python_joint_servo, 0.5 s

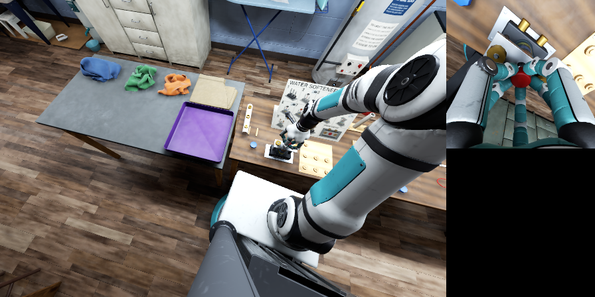R joints -3 20 130 1 33 102, 442 25 955, -5 0 -100, -17 -99 0, 23, tips 0 -19 146, 19 -6 146, 11 16 146, -12 16 146, -18 -6 146. Torso joints 752. Base. Camera -4 209 1674, 37 15 -92, 38 -93 0
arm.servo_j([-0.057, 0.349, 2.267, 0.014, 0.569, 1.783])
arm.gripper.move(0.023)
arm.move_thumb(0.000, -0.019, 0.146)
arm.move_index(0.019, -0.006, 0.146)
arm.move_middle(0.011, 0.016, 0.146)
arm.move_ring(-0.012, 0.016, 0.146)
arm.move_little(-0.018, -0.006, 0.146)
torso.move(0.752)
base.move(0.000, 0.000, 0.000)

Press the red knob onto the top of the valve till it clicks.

arm.servo_j([-0.058, 0.373, 2.267, 0.015, 0.547, 1.783])
arm.gripper.move(0.007)
arm.move_thumb(0.000, 0.000, 0.134)
arm.move_index(-0.008, 0.003, 0.127)
arm.move_middle(-0.005, -0.008, 0.127)
arm.move_ring(0.004, -0.005, 0.128)
arm.move_little(0.008, 0.002, 0.128)
